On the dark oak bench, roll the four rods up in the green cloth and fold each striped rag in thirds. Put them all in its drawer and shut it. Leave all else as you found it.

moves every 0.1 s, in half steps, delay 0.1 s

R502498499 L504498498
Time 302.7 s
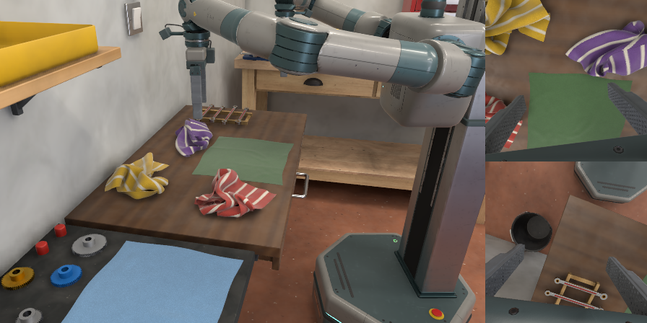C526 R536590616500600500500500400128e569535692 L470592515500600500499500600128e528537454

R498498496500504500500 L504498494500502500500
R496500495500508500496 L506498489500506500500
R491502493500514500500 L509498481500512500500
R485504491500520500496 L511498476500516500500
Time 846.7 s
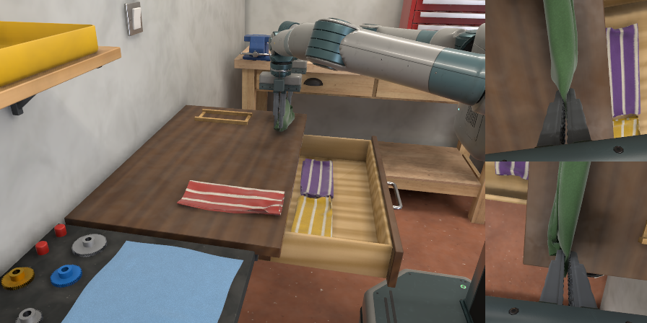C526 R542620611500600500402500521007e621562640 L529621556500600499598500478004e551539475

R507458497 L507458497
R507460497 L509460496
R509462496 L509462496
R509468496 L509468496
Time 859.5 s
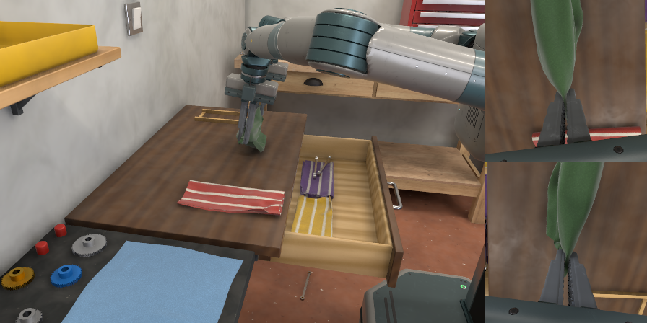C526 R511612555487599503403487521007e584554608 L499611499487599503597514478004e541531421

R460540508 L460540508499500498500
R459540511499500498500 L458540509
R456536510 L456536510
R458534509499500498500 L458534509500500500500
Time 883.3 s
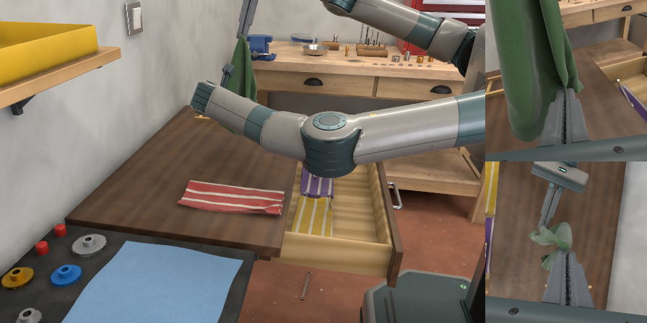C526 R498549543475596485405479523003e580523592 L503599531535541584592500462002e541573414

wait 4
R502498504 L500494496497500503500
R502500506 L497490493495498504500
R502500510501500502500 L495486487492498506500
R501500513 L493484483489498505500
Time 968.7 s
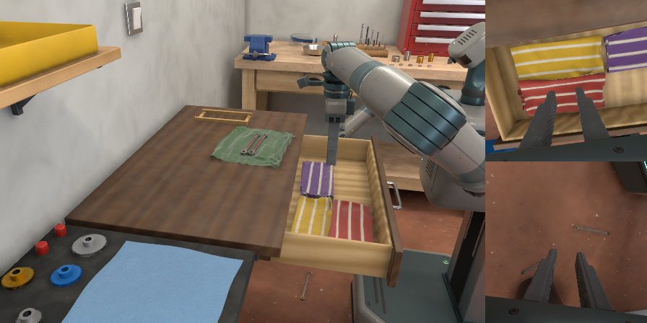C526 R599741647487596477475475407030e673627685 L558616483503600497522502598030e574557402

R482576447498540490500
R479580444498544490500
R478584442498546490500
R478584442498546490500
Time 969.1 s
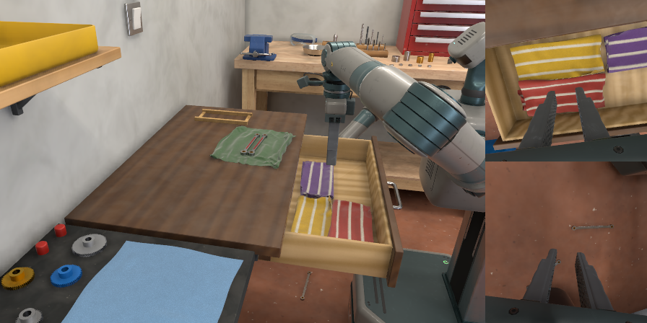C526 R595755638487597479450476417030e663640682 L558616483503600498522502598030e574557402

R478586442498546490500
R479584444498546490500e446578464
R479580444498546490500
R480576448498544490500
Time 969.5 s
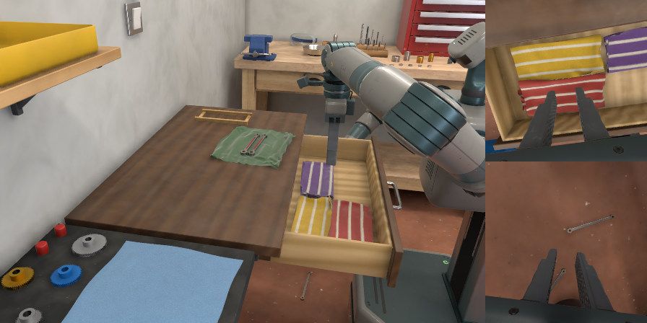C526 R592768629488597481431478431030e656650678 L558616483503600498522502598030e574557402

R479572450499542492500
R481568454501540491500
R481566456501540491500
R480566457501542491500
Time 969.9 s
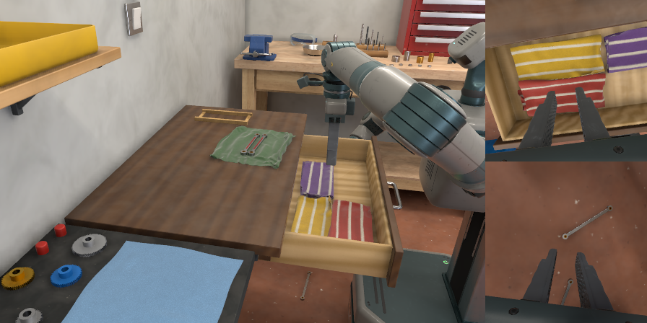C526 R588782620490598483414483453030e648664669 L558616483503600498522502598030e574557402

R477566455499542492500
R479568455499544492500
R477566455499544492500
R480566457501544491500
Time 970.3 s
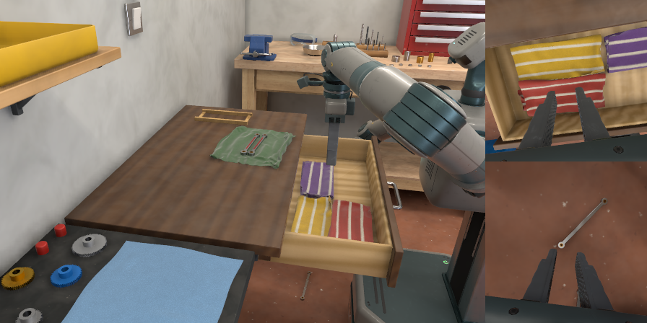C526 R584792614491598484405487472030e645673663 L558616483503600498522502598030e574557402

R478564457501544491500
R480564457501542491500
R478560459501542491500
R480556463501538491500
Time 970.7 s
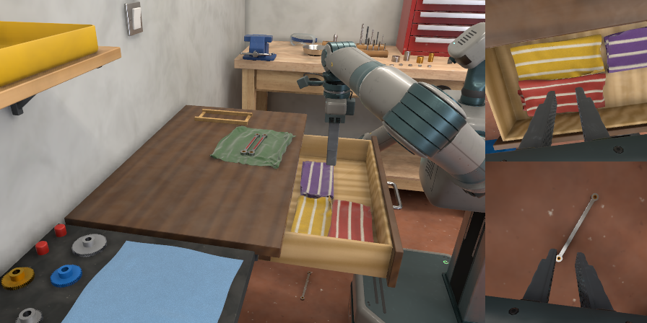C526 R581804607493599486400492497030e641683652 L558616483503600498522502598030e574557402

R482552467501536493500
R482546468502532495500
R486542471500530496500
R487536475500526496500
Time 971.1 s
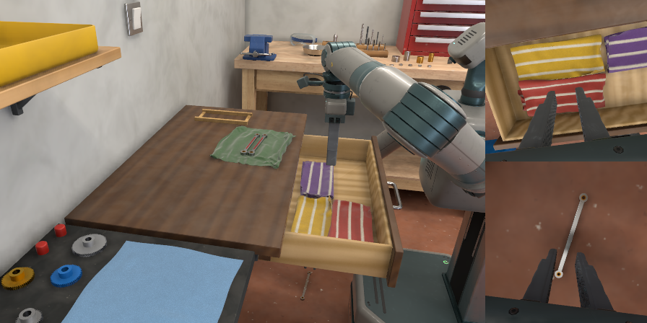C526 R577814600495599488402498521030e636692640 L558616483503600498522502598030e574557402

R490528480501520497500
R495518487501512497500
R498508494
hold
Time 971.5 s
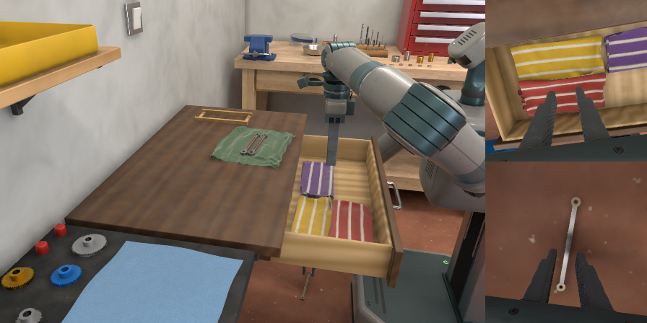C526 R576818597496599489405500531030e634695635 L558616483503600498522502598030e574557402

hold
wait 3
R497498499
hold
hold
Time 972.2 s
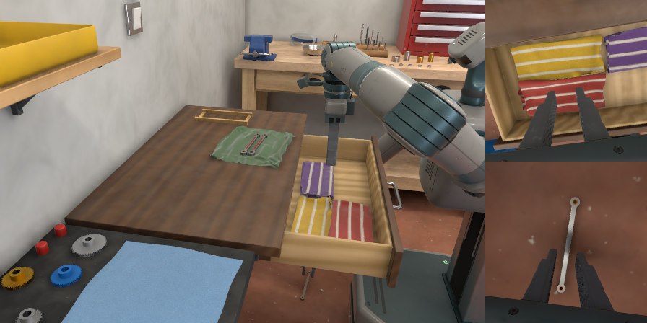C526 R576819597496599489405500531030e634695635 L558616483503600498522502598030e574557402

hold
R499506498
R497512499
R498522496502502499500
R498528496502502499496
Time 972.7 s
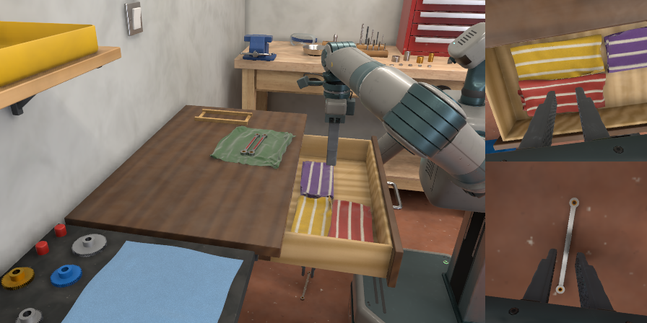C526 R575820597496599489405500531030e634696634 L558616483503600498522502598030e574557402

R498534494
R496538495503500501500
R496538495504500500500
R498538494
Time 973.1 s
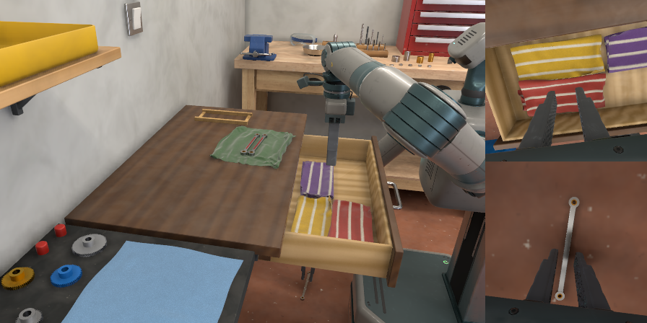C526 R575826596496599490405500532026e631699626 L558616483503600498522502598030e574557402

R498536494504500498500
R498532496502500499496
R498524496502500499500
R499516498
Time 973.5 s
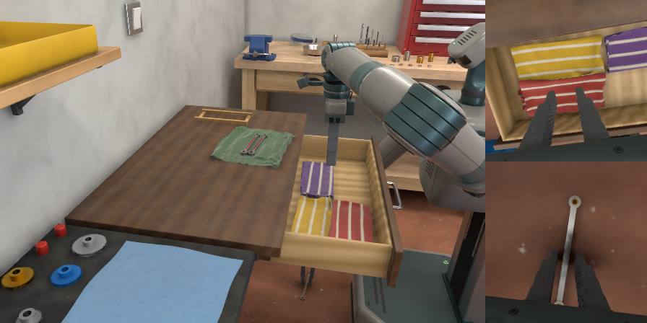C526 R574831595497600491405500532023e629701621 L558616483503600498522502598030e574557402

R499508498
hold
R500502500 L503498501
hold
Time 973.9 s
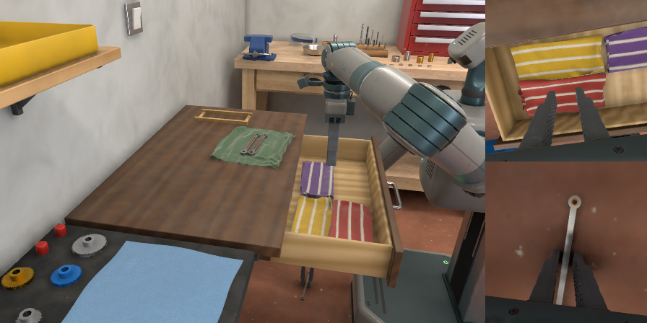C526 R574833595497600492405500532022e628701618 L558616483503600498522502598030e574557402

hold
R500502500500500500493
hold
hold
hold
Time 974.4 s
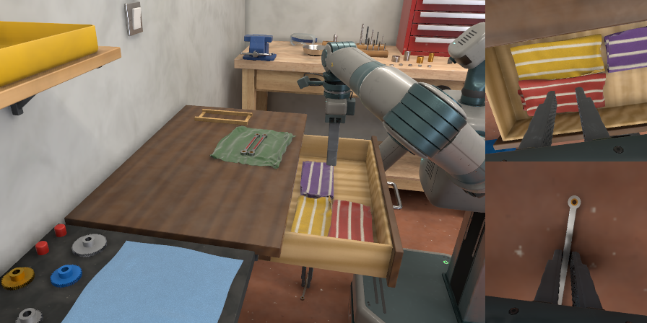C526 R574833595497600492405500532014e628701618 L558616483503600498522502598030e574557402

R500502500500500500495
hold
R502500499
hold
R502500499498500501495
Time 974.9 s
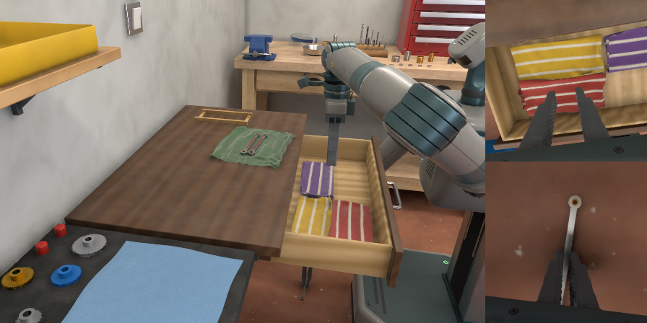C526 R574833595497600492405500532010e628701618 L558616483503600498522502598030e574557402

R502500499498500501495
R502500499500500500495
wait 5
R502496499
R502492499
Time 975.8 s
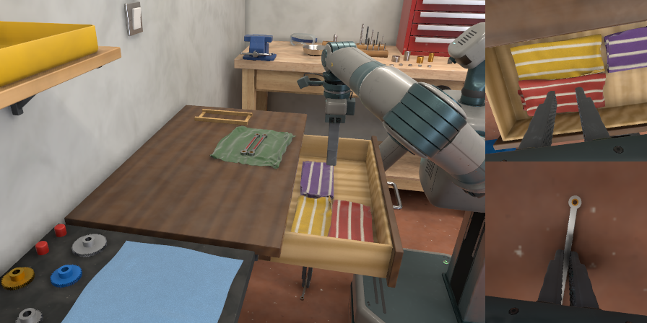C526 R574833595497600492405500532010e628701618 L558616483503600498522502598030e574557402

R500482500
R500472500
R498464501
R499460498
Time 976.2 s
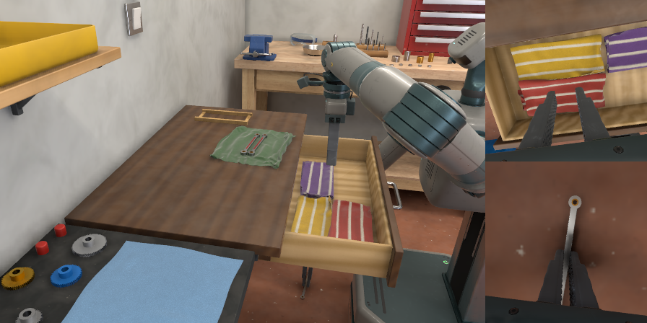C526 R574831595497600492405500532010e629700622 L558616483503600498522502598030e574557402

R500460500
R500466500
R501474502
hold
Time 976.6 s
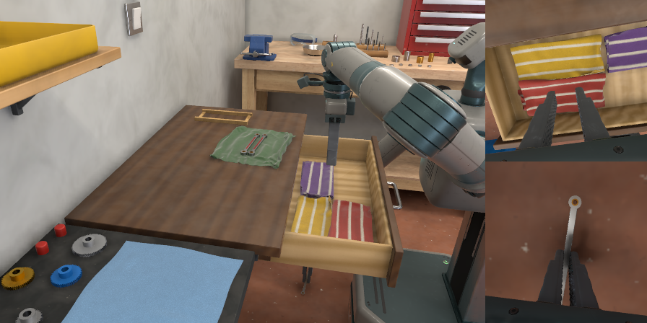C526 R574825595497600492405500532010e630698627 L558616483503600498522502598030e574557402

R500492500
hold
hold
R504482509498500501500
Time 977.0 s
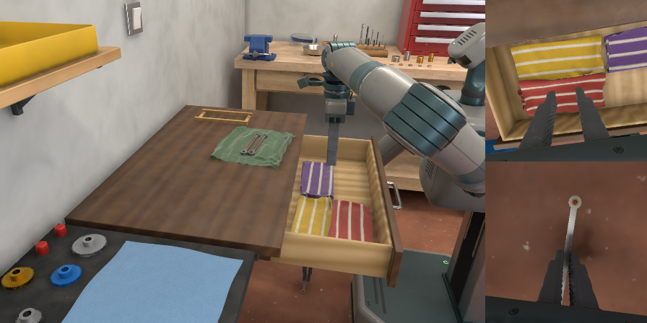C526 R574824595497600492405500532010e630698628 L558616483503600498522502598030e574557402

R508464518
R513444531
R518428538496500502500
R522414547
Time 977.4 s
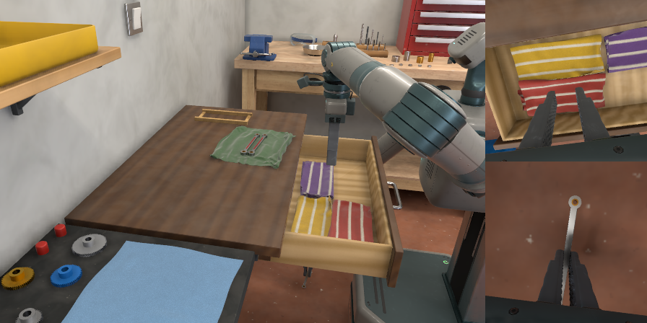C526 R575818598497600492405500532010e633695633 L558616483503600498522502598030e574557402

R524404553496500500500
R525396555496500500500
R525392555
R524390553
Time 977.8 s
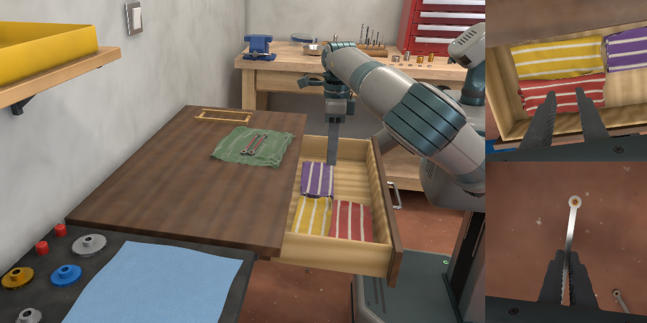C526 R579802607496599490405500532010e639687648 L558616483503600498522502598030e574557402

R522390547497500499500
R520394543
R519396540
R518398538500500500500e525430555
